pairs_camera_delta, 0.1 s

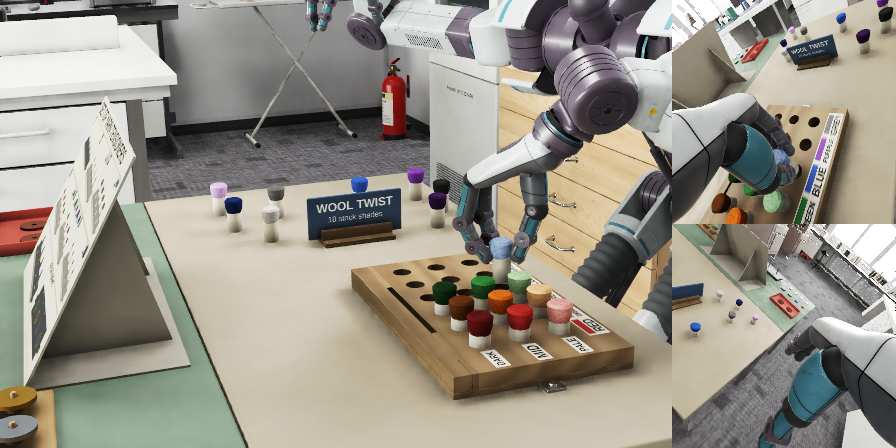R 27 -416 2014, 3 95 30, -83 19 -52, 119, tips 21 -14 152, 30 130 154, 6 130 155. L 223 32 1319, 3 95 31, 89 12 -45, 14, tips 22 -40 153, 34 -72 154, 8 -78 155. Base. Camera 1366, -4 -95 -30

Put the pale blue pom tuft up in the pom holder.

R: position x=+0 y=+0 z=+0 thumb thumb_x=+0 thumb_y=+0 thumb_z=+0 index index_x=+0 index_y=+0 index_z=+0 middle middle_x=+0 middle_y=+0 middle_z=+0 | L: position x=+0 y=+10 z=+3 grip=-14 thumb thumb_x=-1 thumb_y=-6 thumb_z=-2 index index_x=+0 index_y=+0 index_z=+0 middle middle_x=+0 middle_y=+6 middle_z=-2 | base forward=+0 left=+0 turn_left=+0.0
